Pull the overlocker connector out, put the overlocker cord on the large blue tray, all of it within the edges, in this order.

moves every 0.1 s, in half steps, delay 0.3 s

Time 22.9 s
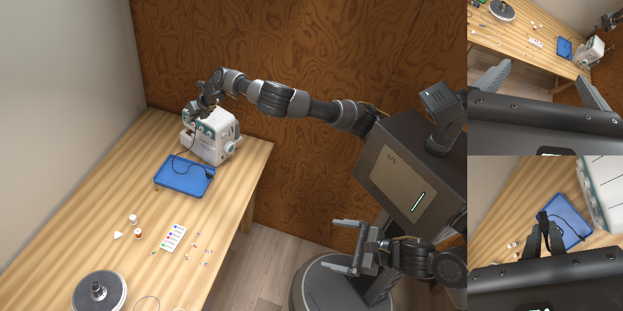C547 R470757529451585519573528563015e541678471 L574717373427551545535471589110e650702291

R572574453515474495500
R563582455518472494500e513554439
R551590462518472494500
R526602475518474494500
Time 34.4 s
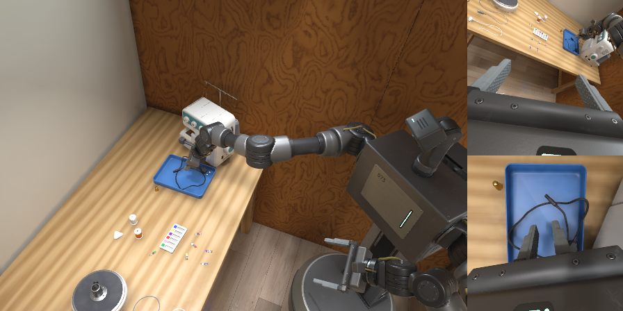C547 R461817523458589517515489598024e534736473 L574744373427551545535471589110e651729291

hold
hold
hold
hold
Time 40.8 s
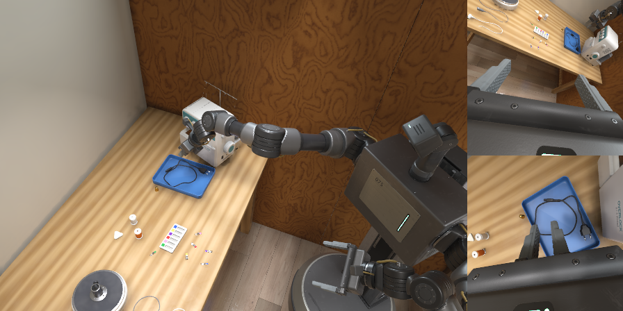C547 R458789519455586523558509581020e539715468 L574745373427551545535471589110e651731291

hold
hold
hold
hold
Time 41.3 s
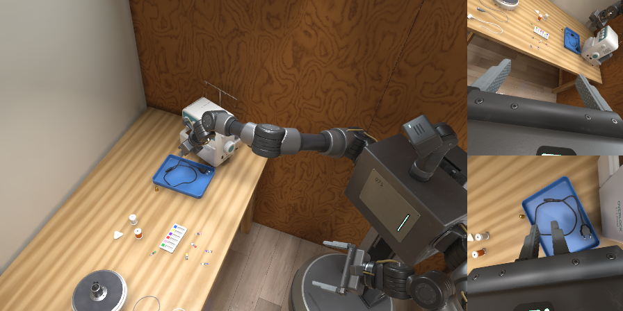C547 R458789519455586523558509581020e539715468 L574745373427551545535471589110e651731291

done
